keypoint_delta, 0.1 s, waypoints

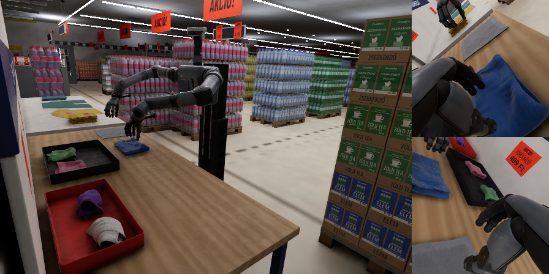R -653 385 1715, -2 99 -17, -13 -17 -98, 55, tips 17 11 124, 27 82 125, 6 82 125, -16 83 121. L -409 433 1384, -7 99 8, 65 11 -75, 53, tips 17 -12 124, 27 -82 125, 6 -82 125, -16 -82 121. Base. Camera 537, 1 29 96, 100 -4 0

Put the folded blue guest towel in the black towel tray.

R500500499501500506499500497t500500500i500499500m500499500r500500500 L511508485506500496501501503t500501500i500500500m500500500r500501500 B500500500
